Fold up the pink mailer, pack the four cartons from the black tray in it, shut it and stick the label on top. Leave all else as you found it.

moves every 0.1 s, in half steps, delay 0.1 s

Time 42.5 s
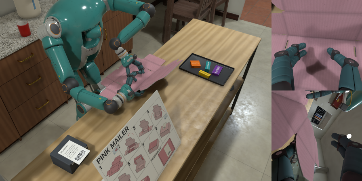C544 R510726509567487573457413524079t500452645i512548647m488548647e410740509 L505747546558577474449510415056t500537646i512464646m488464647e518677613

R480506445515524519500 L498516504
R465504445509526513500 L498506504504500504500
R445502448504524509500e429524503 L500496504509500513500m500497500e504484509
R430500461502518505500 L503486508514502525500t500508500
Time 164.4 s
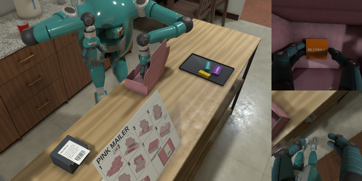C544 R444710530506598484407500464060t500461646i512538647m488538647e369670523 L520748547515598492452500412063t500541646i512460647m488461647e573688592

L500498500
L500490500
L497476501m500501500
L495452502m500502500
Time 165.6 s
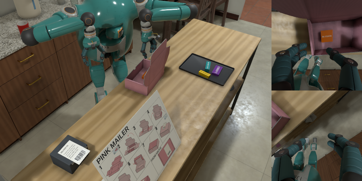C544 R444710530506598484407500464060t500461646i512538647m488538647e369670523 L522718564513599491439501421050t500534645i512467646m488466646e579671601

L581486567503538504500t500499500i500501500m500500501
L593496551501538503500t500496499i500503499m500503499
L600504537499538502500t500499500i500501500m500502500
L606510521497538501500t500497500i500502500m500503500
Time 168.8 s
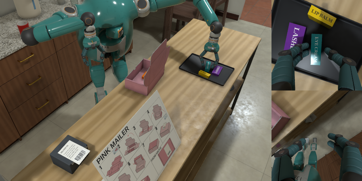C544 R444710530506598484407500464060t500461646i512538647m488538647e369670523 L615746574492596472404500528041t500530645i512471647m488471646e587665652

hold
Lt500497500i500505499m500504500
Lt500496500i500506499
Lt500496500m500504500
Lt500496500i500505500m500504500
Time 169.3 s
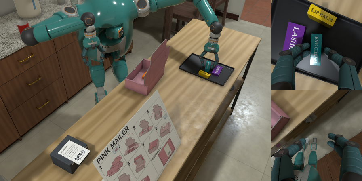C544 R444710530506598484407500464060t500461646i512538647m488538647e369670523 L615747574492596472404500528036t500528645i512474646m488474646e587666652

Lt500496500i500504500m500504500
Lt500496500i500504500m500504500
Lt500496500i500504500m500504500
Lt500496500i500504500m500504500
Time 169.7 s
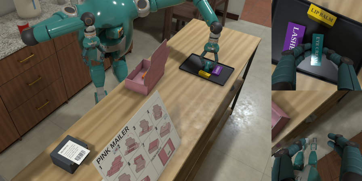C544 R444710530506598484407500464060t500461646i512538647m488538647e369670523 L615747574492596472404500528026t500523645i512479646m488479646e587666652

Lt500499500i500501500m500501500
Lt500496499i500503499m500502499
Lt500493497i500505498m500505498
Lt500492497i500506498m500506498
Lt500491497i500507498m500507498
Lt500492498
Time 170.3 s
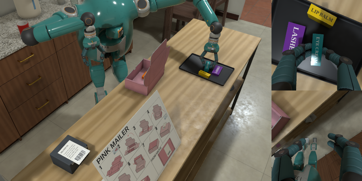C544 R444710530506598484407500464060t500461646i512538647m488538647e369670523 L615747574492596472404500528024t500521645i512481646m488480646e587666652

hold
hold
hold
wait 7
L500468500
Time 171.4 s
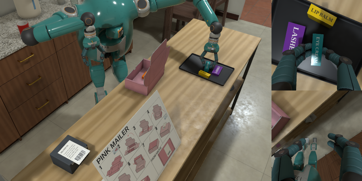C544 R444710530506598484407500464060t500461646i512538647m488538647e369670523 L615747574492596472404500528023t500521645i512481646m488480646e587666652

L497440501502498501500
L481434502505490503500
L459442502513478506500
L435448505519466507500
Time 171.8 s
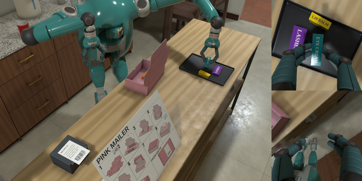C544 R444710530506598484407500464060t500461646i512538647m488538647e369670523 L613737574492596473403499525023t500521645i512481646m488480646e586662654

L418456513521460508500
L407460521521458506500
L405462524522456504500
L404466526519458503500
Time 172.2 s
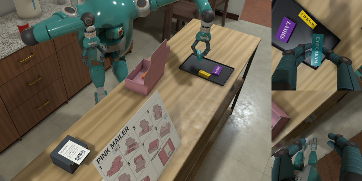C544 R444710530506598484407500464060t500461646i512538647m488538647e369670523 L596726577493599486400493496023t500521645i512481646m488480646e584658658

L402468527518460500500
L399472528516460499500
L400476526513462497500
L395480522509462496500
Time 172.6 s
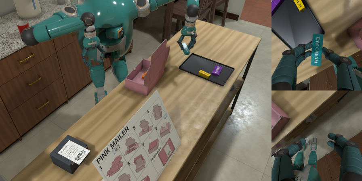C544 R444710530506598484407500464060t500461646i512538647m488538647e369670523 L575719583497600497407496465023t500521645i512481646m488480646e583656659

L394482514508462493500
L394488503504464491500
L394494489500464491500e520532402
L400500472496464489500e514536373
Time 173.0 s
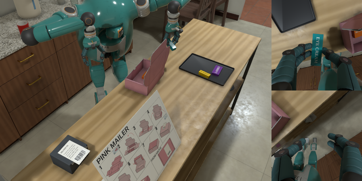C544 R444710530506598484407500464060t500461646i512538647m488538647e369670523 L551715587504600502420504440023t500521645i512481646m488480646e586659650

L406504455493466487500e496532346
L418510437490472488500
L429516422487476489500
L441520412485478490500
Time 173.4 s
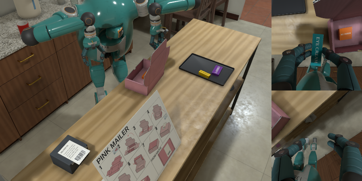C544 R444710530506598484407500464060t500461646i512538647m488538647e369670523 L531716577514599499437508423023t500521645i512481646m488480646e585666619

L452520409483482489500e448500398
L461520404483484489500e448488416
L469518409484488492500e452480436
L483512445491494496500e472484466
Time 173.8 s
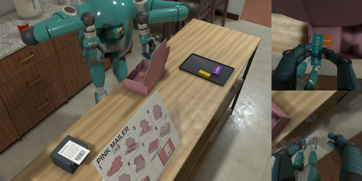C544 R444710530506598483407500464060t500461646i512538647m488538647e369670523 L520720556523597490450503414023t500521645i512481646m488480646e574668594

L496502482
L500502500497500501500
hold
hold
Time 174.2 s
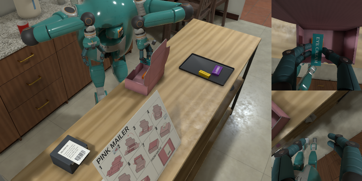C544 R444710530506598484407500464060t500461646i512538647m488538647e369670523 L518722549526596486452500412023t500521645i512481646m488480646e570666590

L505530498
L511560496
L511572496
L509566496
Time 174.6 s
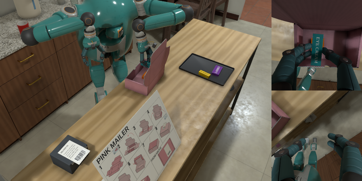C544 R444710530506598484407500464060t500461646i512538647m488538647e369670523 L519729549526596486452500412023t500521645i512481646m488480646e571670590

L505552498
L503536499
L500524500
L500516500t500494498i500505499m500504499
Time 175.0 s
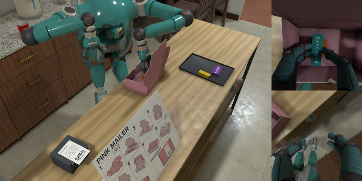C544 R444710530506598484407500464060t500461646i512538647m488538647e369670523 L521741548526596486452500412023t500521645i512481646m488480646e572677590

Lt500498500i500502500m500501500
Lt500501500i500499500m500499500
Lt500502500i500498500m500498500
Lt500503500i500496500m500497500
Lt500503500m500496500
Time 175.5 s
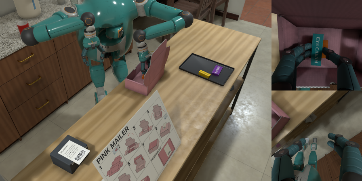C544 R444710530506598484407500464060t500461646i512538647m488538647e369670523 L521743548526596486452500412026t500522646i512480647m488479646e572678590

Li500497500
Lm500497500
Lm500499500
Lt500501500i500499500
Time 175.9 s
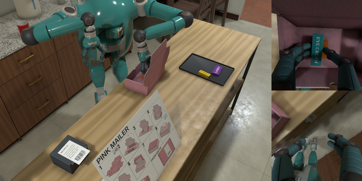C544 R444710530506598484407500464060t500461646i512538647m488538647e369670523 L521743548526596486452500412033t500525646i512476647m488475646e572678590

L500498500i500499500
L497482501
L496462503
L494442504
L491428509t500504500i500496500m500496500e496452503
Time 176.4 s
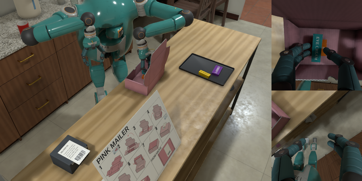C544 R444710530506598484407500464060t500461646i512538647m488538647e369670523 L520739548526596486452500412034t500526646i512475647m488475646e572676590

L494428526504508502500t500512500i500487500m500488500
L502436546508518502500t500515500i500484500m500484500
L515450568512528504500t500512500
L531460582513536506500
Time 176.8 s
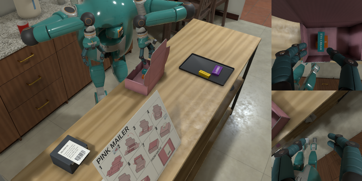C544 R444710530506598484407500464060t500461646i512538647m488538647e369670523 L519723554524596487446502416054t500536646i512465647m488465646e573666593

L550470583513542509500
L565476577513546509500
L579484562512546508500
L589490546509546509500
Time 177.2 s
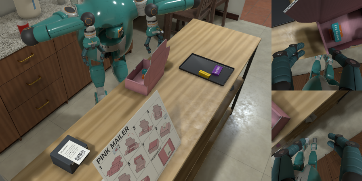C544 R444710530506598484407500464060t500461646i512538647m488538647e369670523 L531716574513599490420505440067t500542646i512459647m488459646e584662618

L598494533507544508500
L601500521505542507500
L603506509504540506500
L605508501502538505500
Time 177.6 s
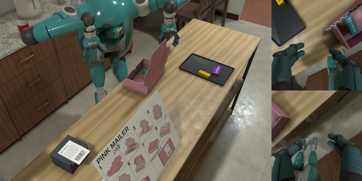C544 R444710530506598484407500464060t500461646i512538647m488538647e369670523 L552715581503600493405501469067t500542646i512459647m488459646e586658648

L605510496500534504500
L603514491498534504500
L601516486499532502500
L601516481497530501500
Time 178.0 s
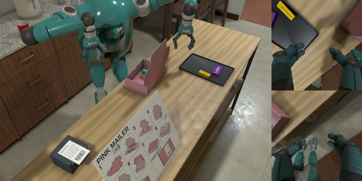C544 R444710530506598484407500464060t500461646i512538647m488538647e369670523 L575718580497600493400496494067t500542646i512459647m488458646e584656658

L600520478497530501500
L599520476496530500500
L598520473496530500500
L597522472494530499500e511520456
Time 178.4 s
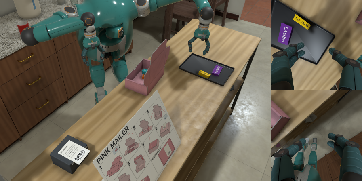C544 R444710530506598484407500464060t500461646i512538647m488538647e369670523 L598722575493599491402495517067t500542646i512459647m488458646e585660653

L594524469493530496500
L596520465491530496500
L595524467491528496500
L588522468491528496500
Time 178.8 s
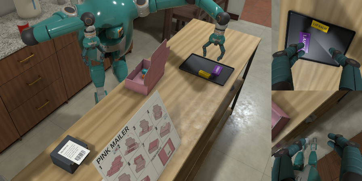C544 R444710530506598484407500464060t500461646i512538647m488538647e369670523 L619727568491599488408496539067t500542646i512459647m488458646e588665642

L553514479493518496500
L516504490
L501498498
hold
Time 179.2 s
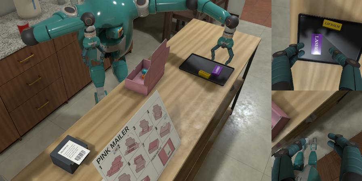C544 R444710530506598484407500464060t500461646i512538647m488538647e369670523 L628729564491598485413499548067t500542646i512458647m488458646e588671632

L500506500
L504528497
L504552496
L504556496
